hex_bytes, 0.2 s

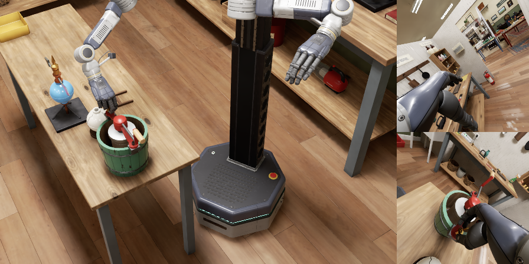R -390 1383 1539, -1 100 1, 60 1 -80, 18, tips 14 30 124, 23 63 125, 7 64 125, -10 40 66, -22 39 59. L 274 967 1198, -30 88 -36, 56 47 69, 96, tips 15 12 123, 21 -106 124, 4 -106 125, -13 -107 122, -28 -104 102. Base. Camera 1606, -2 71 71, 100 2 0

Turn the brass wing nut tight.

7F78037FF80C7FBC58CED8008008008008008008008008008008008008008008008088037FA8057FC802000800800800800800800800800800800800800800800800800800800
